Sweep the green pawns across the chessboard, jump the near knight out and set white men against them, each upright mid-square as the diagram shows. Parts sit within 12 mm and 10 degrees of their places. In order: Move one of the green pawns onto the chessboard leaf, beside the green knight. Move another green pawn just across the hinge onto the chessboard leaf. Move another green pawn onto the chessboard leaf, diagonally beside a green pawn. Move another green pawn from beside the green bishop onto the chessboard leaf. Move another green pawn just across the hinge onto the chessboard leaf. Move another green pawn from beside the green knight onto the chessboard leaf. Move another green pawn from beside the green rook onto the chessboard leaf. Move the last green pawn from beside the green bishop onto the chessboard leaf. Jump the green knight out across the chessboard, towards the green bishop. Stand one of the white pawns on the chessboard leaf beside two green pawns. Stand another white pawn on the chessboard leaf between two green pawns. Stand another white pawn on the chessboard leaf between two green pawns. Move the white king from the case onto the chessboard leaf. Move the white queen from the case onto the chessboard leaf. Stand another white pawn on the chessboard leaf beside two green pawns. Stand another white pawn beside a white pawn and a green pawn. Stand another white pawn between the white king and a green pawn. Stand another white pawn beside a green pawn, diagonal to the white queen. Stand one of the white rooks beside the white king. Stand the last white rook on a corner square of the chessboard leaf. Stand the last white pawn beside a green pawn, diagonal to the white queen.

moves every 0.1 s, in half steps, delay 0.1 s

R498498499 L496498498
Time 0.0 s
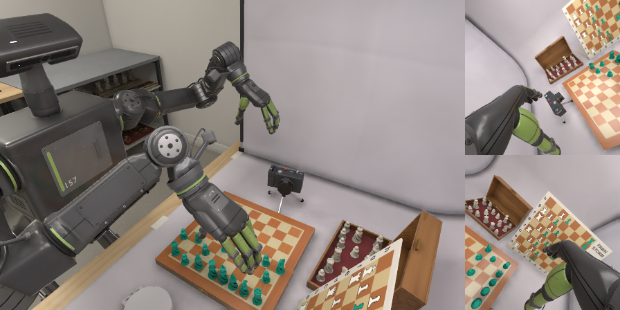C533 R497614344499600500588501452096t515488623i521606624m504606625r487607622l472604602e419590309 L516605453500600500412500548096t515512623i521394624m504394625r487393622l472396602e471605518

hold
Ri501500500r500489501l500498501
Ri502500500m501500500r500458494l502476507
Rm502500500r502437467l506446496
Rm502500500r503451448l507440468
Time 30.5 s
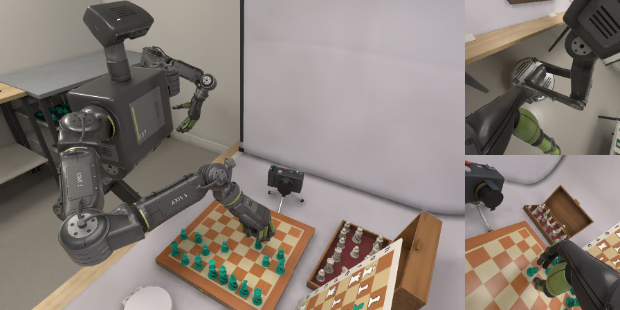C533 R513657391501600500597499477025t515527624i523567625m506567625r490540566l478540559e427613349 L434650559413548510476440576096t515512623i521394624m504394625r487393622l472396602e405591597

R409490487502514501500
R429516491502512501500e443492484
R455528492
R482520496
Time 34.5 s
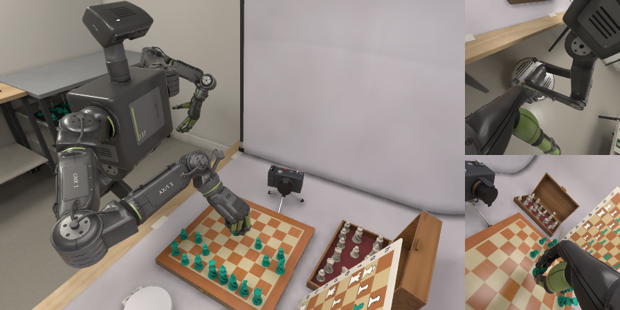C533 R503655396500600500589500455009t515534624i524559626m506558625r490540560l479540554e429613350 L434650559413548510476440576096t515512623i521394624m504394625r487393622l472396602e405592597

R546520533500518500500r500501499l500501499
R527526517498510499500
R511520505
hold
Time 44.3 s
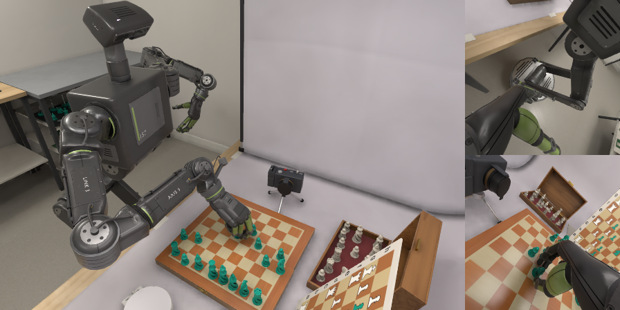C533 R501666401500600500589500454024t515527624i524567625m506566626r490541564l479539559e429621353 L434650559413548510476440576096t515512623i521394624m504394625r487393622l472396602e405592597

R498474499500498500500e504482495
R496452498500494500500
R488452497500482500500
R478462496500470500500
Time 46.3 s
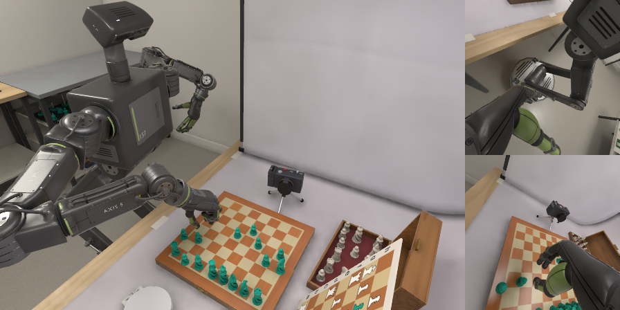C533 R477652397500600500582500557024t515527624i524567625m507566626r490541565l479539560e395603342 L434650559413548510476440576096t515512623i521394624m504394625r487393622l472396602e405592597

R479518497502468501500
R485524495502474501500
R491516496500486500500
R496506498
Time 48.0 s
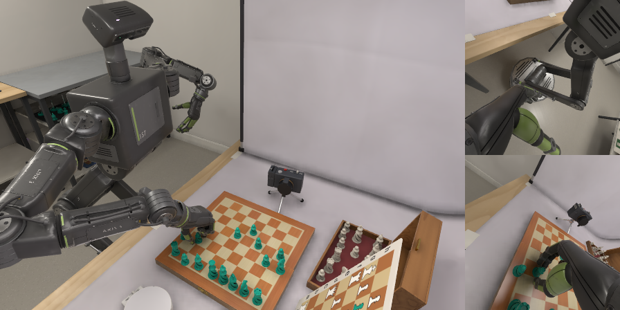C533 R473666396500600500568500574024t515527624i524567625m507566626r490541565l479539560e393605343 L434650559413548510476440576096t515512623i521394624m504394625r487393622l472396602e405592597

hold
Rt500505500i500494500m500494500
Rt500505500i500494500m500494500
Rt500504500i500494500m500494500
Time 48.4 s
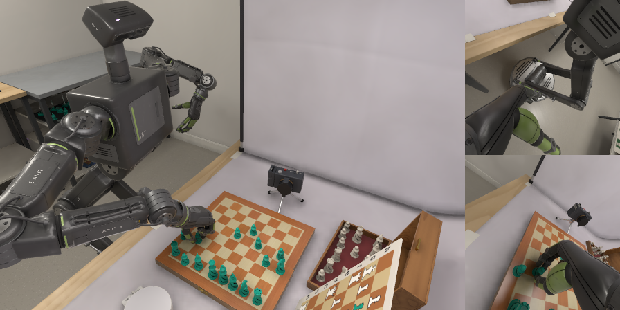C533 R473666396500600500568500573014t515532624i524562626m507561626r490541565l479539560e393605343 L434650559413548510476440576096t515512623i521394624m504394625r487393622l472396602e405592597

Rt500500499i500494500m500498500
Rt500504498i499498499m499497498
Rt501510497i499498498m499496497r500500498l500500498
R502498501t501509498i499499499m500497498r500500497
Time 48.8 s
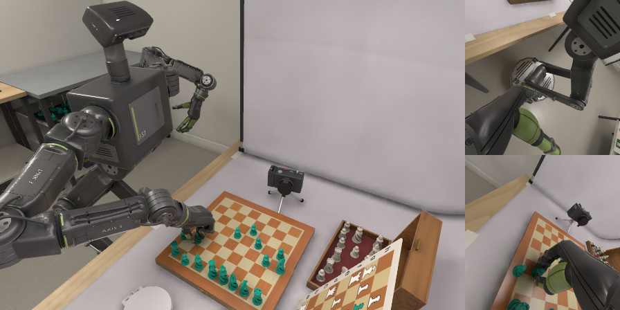C533 R473666396500600500568500573010t515532624i524557626m507557626r490541565l479539560e393605343 L434650559413548510476440576096t515512623i521394624m504394625r487393622l472396602e405592597

R502486501t501507499m500498499l501500497
R505470503500498500500t500505499r500500497
R517458515500490500500i499496499l501500498
R534456532500482500500r500501498l500500498
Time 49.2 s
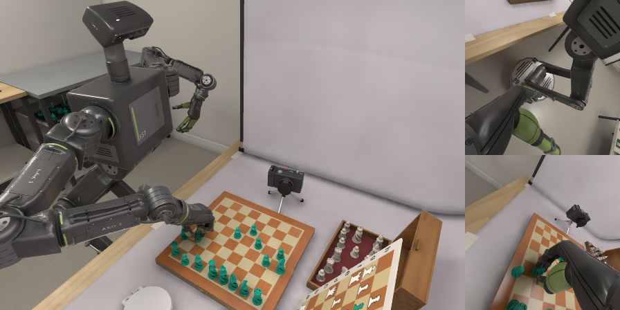C533 R473663397500600500568500574009t515534624i524558626m506558625r490541562l479539557e393604343 L434650559413548510476440576096t515512623i521394624m504394625r487393622l472396602e405592597

R551470546500474500500
R556490554500470500500
R549506546500474500500i500497499r500500499l500501499e579516511
R534516532500482500500t501506499m500497499
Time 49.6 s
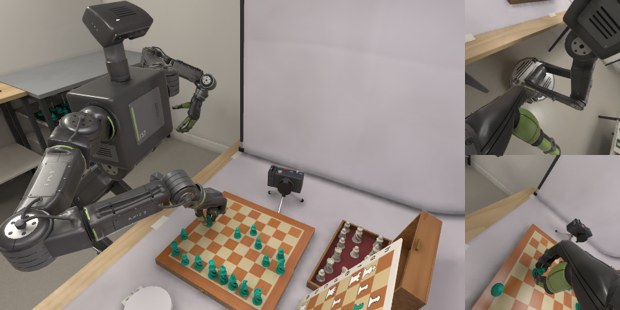C533 R482657406500600500553500585009t515533624i524558626m506558625r490541560l479539555e408608344 L434650559413548510476440576096t515512623i521394624m504394625r487393622l472396602e405592597

R517512515t501507498l500501499
R505504504500498500500t501508498m500496499r499501499l500501499
Ri499496499
Rt501507498r500501499l500500499
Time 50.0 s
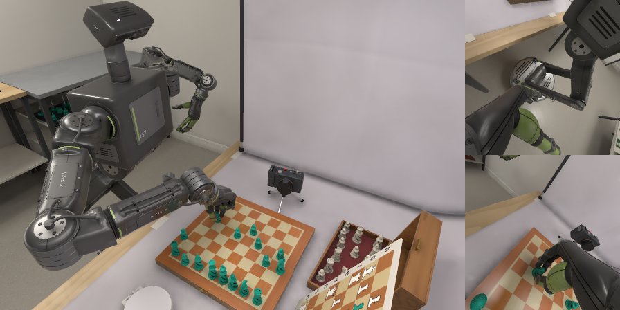C533 R487659410500600500546500589009t515534624i524558626m506558626r490542559l478541554e416610345 L434650559413548510476440576096t515512623i521394624m504394625r487393622l472396602e405592597

R501502498
R501512498
R503522499
R503526499
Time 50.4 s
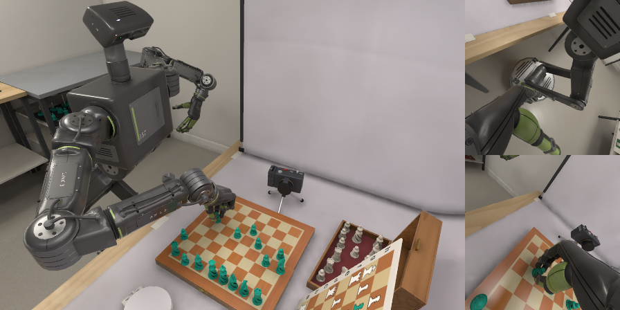C533 R486660410500600500546500589009t515534624i524558626m507557626r490542558l478541553e416610345 L434650559413548510476440576096t515512623i521394624m504394625r487393622l472396602e405592597

R501524498
R501518498
R503512499t500505499i499497499m500497499
Rt500502500i500499500m500499500
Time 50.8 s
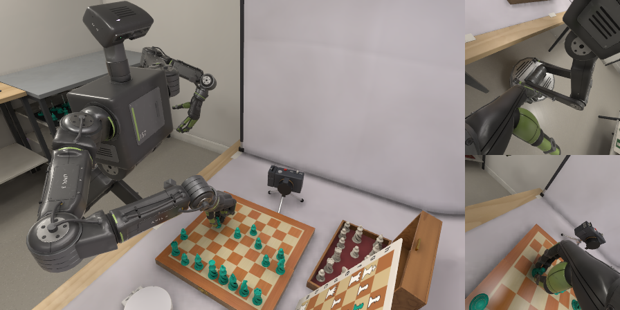C533 R487665410500600500546500589009t515534624i524558626m507557626r490542558l478541553e416612346 L434650559413548510476440576096t515512623i521394624m504394625r487393622l472396602e405592597

R501502498t500499500i500501500m500501500
Rt500497500i500503500m500503500
Rt500495500i500505500m500505500
Rt500492499i500509499m500510499r500498503l500500502
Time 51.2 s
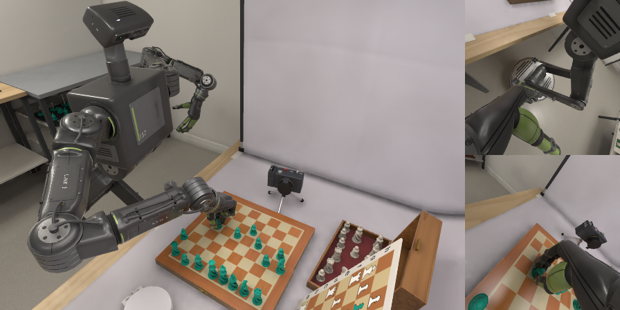C533 R487666410500600500546500589012t515532625i524559626m507559626r490542558l478541553e416613346 L434650559413548510476440576096t515512623i521394624m504394625r487393622l472396602e405592597

Rt500496499i500507499m500507499r500499504l500500503
Rt500499500i500503500l500500503
Rr500501503
Rm500499500r500500502l500500502
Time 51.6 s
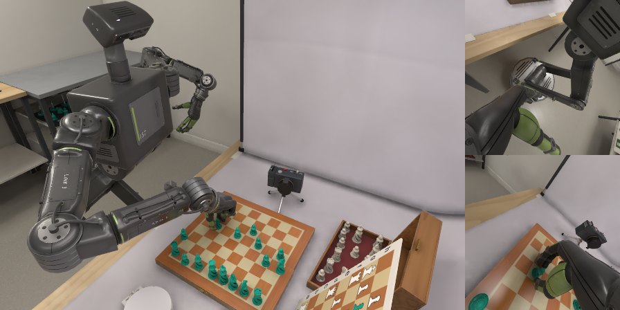C533 R487666410500600500546500589026t515526624i524567625m507567625r490541562l478541556e416613346 L434650559413548510476440576096t515512623i521394624m504394625r487393622l472396602e405592597

Rr500500502
hold
Rr500499501l501500501
R501496498r500499501
R504474495r500499501l500499501
R511452490500504500500l500499501
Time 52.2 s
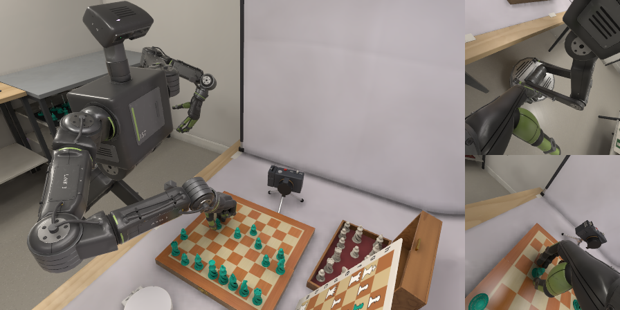C533 R487666410500600500546500589025t515527625i524567626m507567625r490541565l479541558e416612346 L434650559413548510476440576096t515512623i521394624m504394625r487393622l472396602e405592597

R533448469500514500500r500500501
R553456445502524501500t500502500i499498500m500499500l501499501
R568464431502530501500
R573474426500532500500t500501500i500499500
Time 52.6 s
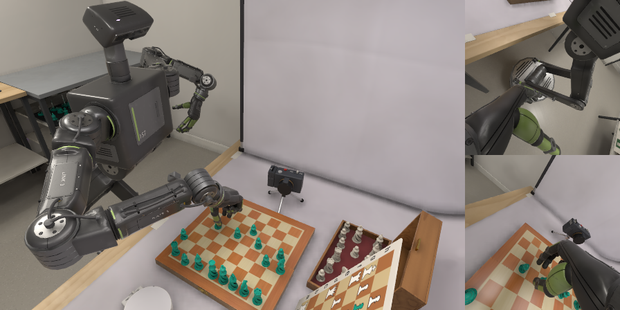C533 R493656404500600500555500584024t515527625i524566626m507566625r490540566l479539559e417609345 L434650559413548510476440576096t515512623i521394624m504394625r487393622l472396602e405592597

R576482425500534500500
R574490424500534500500e526488506
R572498428500532500500
R565506433498530499500
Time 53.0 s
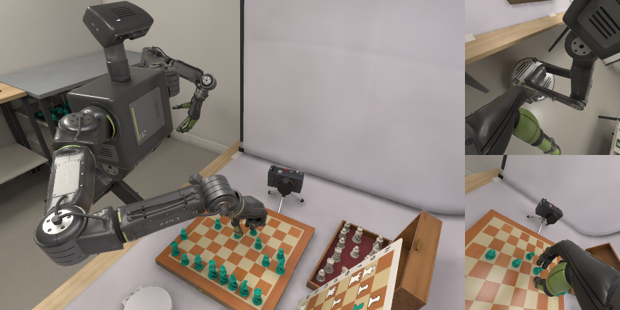C533 R509652388499600501573500568022t515528625i524565626m507566625r490540566l479539560e422607347 L434650559413548510476440576096t515512623i521394624m504394625r487393622l472396602e405592597

R550518451499522497500
R533524467499514497500
R514518485
hold
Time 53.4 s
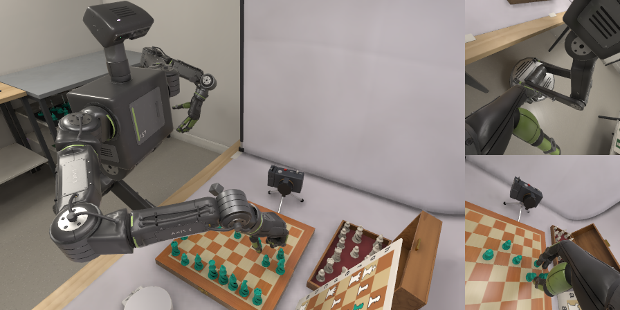C533 R520655377500600501584500555022t515528625i524565626m507566625r490540566l479539560e428608349 L434650559413548510476440576096t515512623i521394624m504394625r487393622l472396602e405592597

R500500500
hold
hold
hold
hold
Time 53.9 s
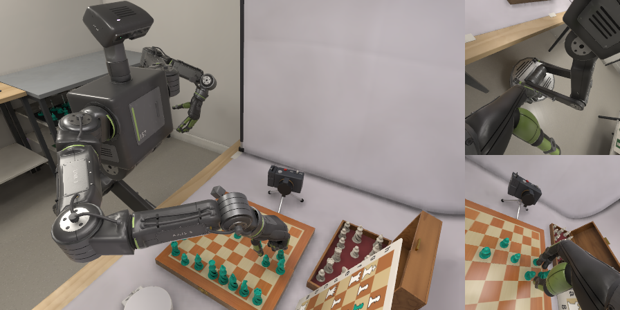C533 R520656377500600500584500554022t515528625i524565626m507566625r490540566l479539560e428609349 L434650559413548510476440576096t515512623i521394624m504394625r487393622l472396602e405592597

R500498500
hold
R500498500
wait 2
R500512500
R500524500500502500500
R500530500
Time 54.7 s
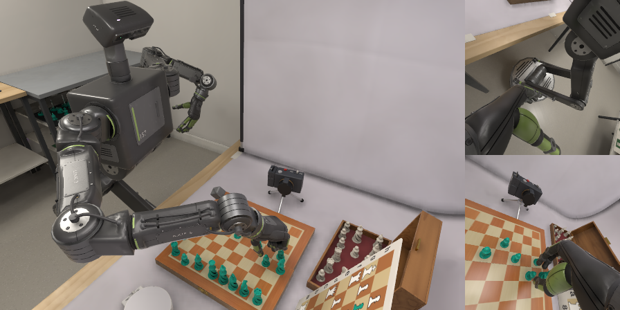C533 R520657377500600500584500554022t515528625i524565626m507566625r490540566l479539560e428609349 L434650559413548510476440576096t515512623i521394624m504394625r487393622l472396602e405592597

R501528498
R501524498
R500516500
R500508500
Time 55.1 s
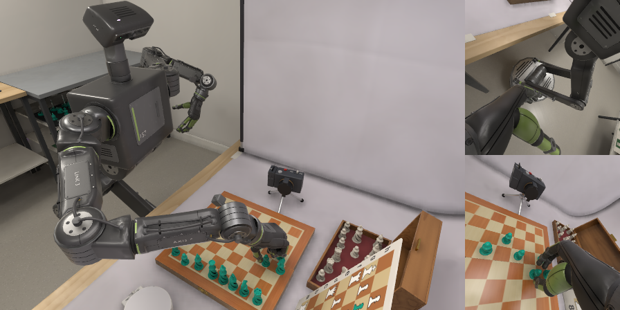C533 R520663377500600500585500553022t515528625i524565626m507566625r490540566l479539560e427611349 L434650559413548510476440576096t515512623i521394624m504394625r487393622l472396602e405592597

hold
hold
Rt500505500i500494500m500495500
hold
Rt500506500i500493500m500495500
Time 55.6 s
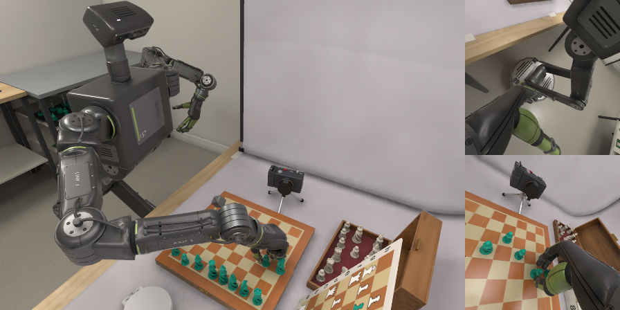C533 R520664377500600500585500553017t515531625i524562626m507563625r490540566l479539560e427612349 L434650559413548510476440576096t515512623i521394624m504394625r487393622l472396602e405592597

Rt500505500i500493500m500495500
Rt500505500i500493500m500495500
Rt500505500i500493499m500495500
Rt500502500i499496499m500499500
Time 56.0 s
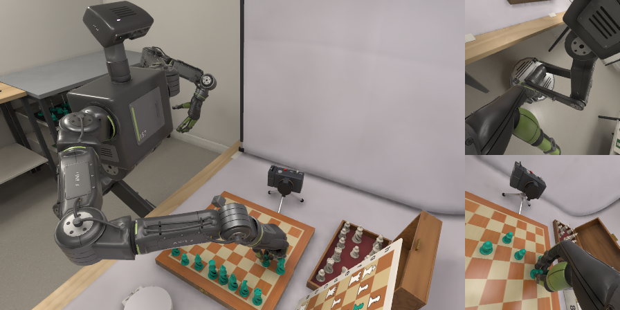C533 R520663377500600500585500553006t515535625i525555626m507557626r490540566l479539560e427612349 L434650559413548510476440576096t515512623i521394624m504394625r487393622l472396602e405592597

Rt501506497i499496498m499498498r500500499l500500499
R501500498t501509496m499496497r500500497l500500497
R501486498t501508497i499496498m500496498
R501468503500498500500t501508498i499496499m500495499r500500497l501500497
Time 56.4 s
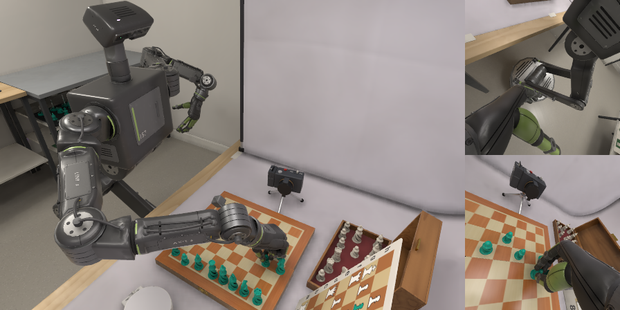C533 R520663377500600500585500553003t515537624i524552625m506557625r490540564l479539558e427612349 L434650559413548510476440576096t515512623i521394624m504394625r487393622l472396602e405592597

R508454520500492500500r500500497
R518450537500484500500l501501498
R528468558500474500500m500495497r500500497l500500498e548490521
R533492569500470500500e560494528
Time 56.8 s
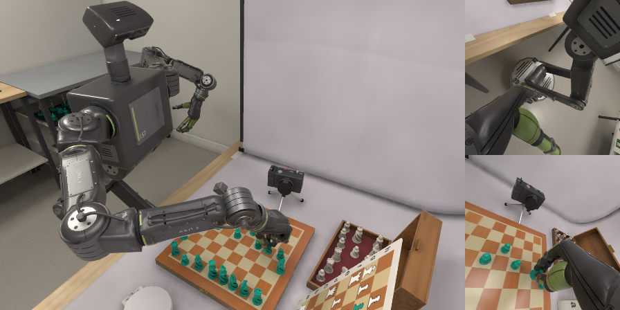C533 R523654382500600500580500560002t515537624i524552626m506557626r491540561l479540555e431609350 L434650559413548510476440576096t515512623i521394624m504394625r487393622l472396602e405592597

R529512560499474502500r499501498l500501498e552504529
R520516541500482500500
R510512520502490501500
R502504505r500501499l500501499
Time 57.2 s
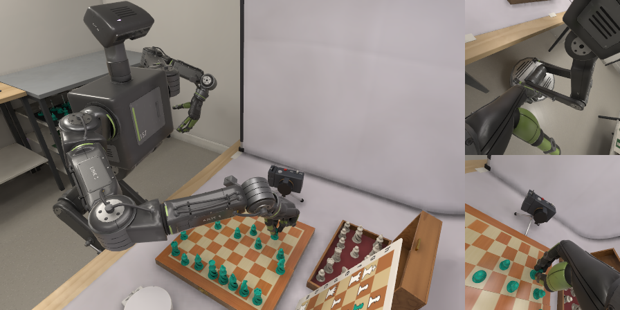C533 R528656394500600500568500573002t515537624i524552626m507557626r490541559l479540553e441610356 L434650559413548510476440576096t515512623i521394624m504394625r487393622l472396602e405592597

hold
R499500497
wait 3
R499500497
hold
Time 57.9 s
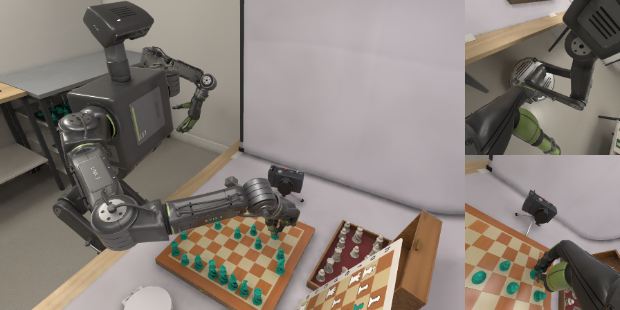C533 R528657394499600500568500573002t515537624i524552626m507557626r490542558l478541552e442610356 L434650559413548510476440576096t515512623i521394624m504394625r487393622l472396602e405592597

hold
R501498498
hold
R501504498
R501518498
R500526500
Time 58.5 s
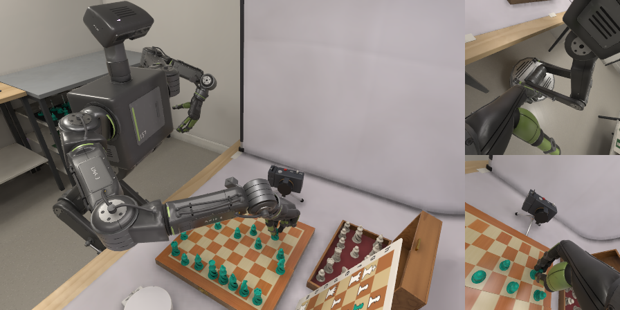C533 R528658394499600500568500573002t515537624i524552626m507557626r490542558l478541552e442610357 L434650559413548510476440576096t515512623i521394624m504394625r487393622l472396602e405592597

R500526500499500497500
R501520498
R499514497500500500500
R500508500t500503499i499498499m500497499
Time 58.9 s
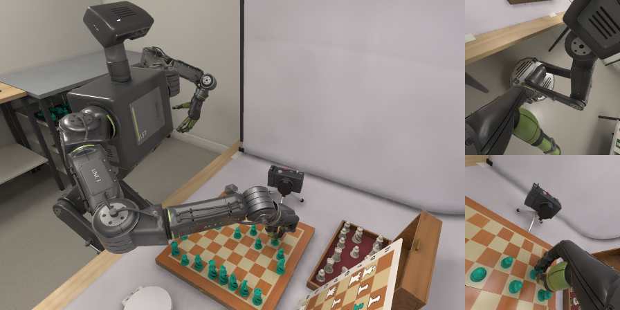C533 R528663394500600500568500573002t515537624i524552626m507557626r490542558l478541552e441613357 L434650559413548510476440576096t515512623i521394624m504394625r487393622l472396602e405592597

R500504500t500501500i500499500m500499500
Rt500498500i500502500m500502500
Rt500496500i500505500m500505500
Rt501490500i501513501m500511500r500500502l500499502
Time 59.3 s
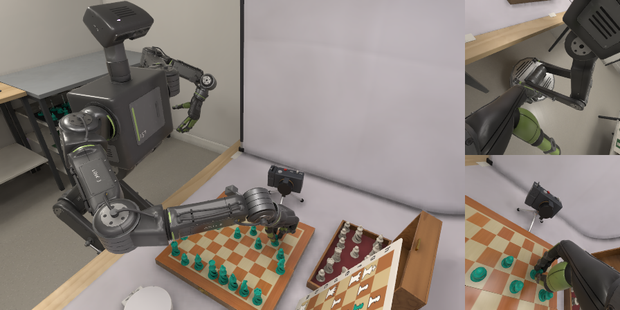C533 R528663394500600500568500573005t514535625i524552625m507558626r490542558l478541552e442614357 L434650559413548510476440576096t515512623i521394624m504394625r487393622l472396602e405592597

Rt501492500i500514500m500509500r500499504l500498503
Rt500496500i499509500m500503500r500500504l501498503
Ri499503500r500500504l501498503
Rt500501500r500500502l501499503
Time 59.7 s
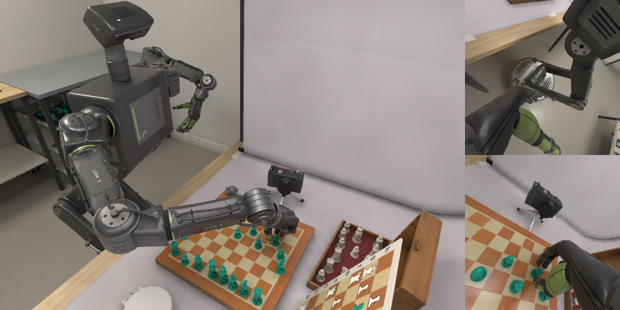C533 R528664394500600500568500573024t515527625i524566626m507567626r490541562l479539555e442614357 L434650559413548510476440576096t515512623i521394624m504394625r487393622l472396602e405592597

Ri500499500r500500502l500500502
Rr500500502
Rl500500501
Rr500499501l500500502
Rr500499501
hold
R498486499
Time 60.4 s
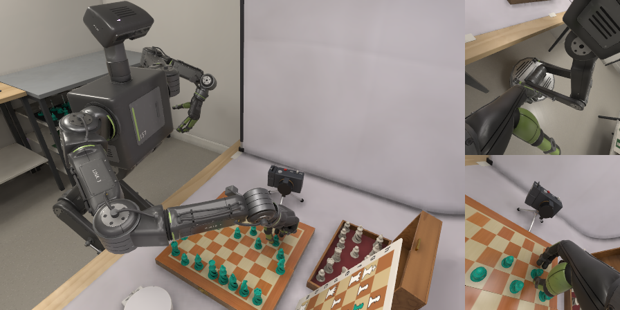C533 R528664394500600500568500573022t515528625i524565626m507566626r490540566l479539560e442614357 L434650559413548510476440576096t515512623i521394624m504394625r487393622l472396602e405592597

R496460500
R476442500500498500500
R444440502500496500500
R417450507500496500500t500499500i500501500m500501500e435476460
